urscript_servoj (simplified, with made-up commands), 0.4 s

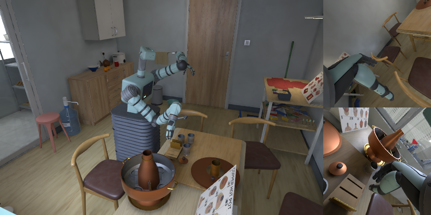R joints 51 -6 31 107 -4 -151 106, 475 -380 914, 0 -1 -100, -10 -99 1, 15, tips 12 26 104, 18 53 106, 3 54 106. L joints 125 16 88 123 36 144 9, 350 447 1127, 0 0 -100, -100 9 0, 81, tips 13 10 103, 18 -89 104, 3 -90 105. Torso joints 206. Base. Camera 876 -1447 1658, -36 83 -42, 92 39 -1
right: servoj([0.8825, -0.1030, 0.5419, 1.8675, -0.0725, -2.6362, 1.8506])
right: rq_move(206)
right: set_thumb([0.012, 0.026, 0.104])
right: set_index([0.018, 0.053, 0.106])
right: set_middle([0.003, 0.054, 0.106])
left: servoj([2.1834, 0.2795, 1.5371, 2.1461, 0.6201, 2.5218, 0.1509])
left: rq_move(0)
left: set_thumb([0.013, 0.010, 0.103])
left: set_index([0.018, -0.089, 0.104])
left: set_middle([0.003, -0.090, 0.105])
set_torso([0.206])
set_base([0.000, 0.000, 0.0000])

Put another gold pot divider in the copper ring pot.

right: servoj([0.7698, -0.1315, 0.3471, 1.8286, 0.1102, -2.7096, 2.0705])
right: rq_move(205)
right: set_thumb([0.012, 0.025, 0.104])
right: set_index([0.018, 0.054, 0.106])
left: servoj([2.1847, 0.2793, 1.5366, 2.1463, 0.6191, 2.5218, 0.1511])
set_base([0.000, 0.000, 0.0001])
